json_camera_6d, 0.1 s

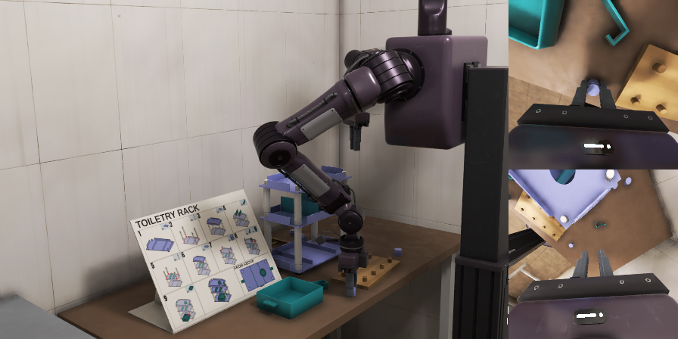R 342 -78 1976, 2 98 21, -23 -20 95, 18. L 272 339 1633, 3 98 20, 39 -20 90, 23. Base. Camera 685, -3 -98 -20
{"right": {"position": [0.342, -0.078, 1.976], "rotation": [-0.973, 0.069, -0.222, -0.231, -0.198, 0.953], "gripper": 0.018}, "left": {"position": [0.272, 0.339, 1.633], "rotation": [-0.920, -0.052, 0.388, 0.391, -0.198, 0.899], "gripper": 0.023}, "base": [0.000, 0.000, 0.000]}

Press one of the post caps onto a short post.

{"right": {"position": [0.342, -0.078, 1.976], "rotation": [-0.973, 0.069, -0.222, -0.231, -0.198, 0.953], "gripper": 0.018}, "left": {"position": [0.272, 0.339, 1.634], "rotation": [-0.920, -0.053, 0.388, 0.391, -0.200, 0.899], "gripper": 0.000}, "base": [0.000, 0.000, 0.000]}
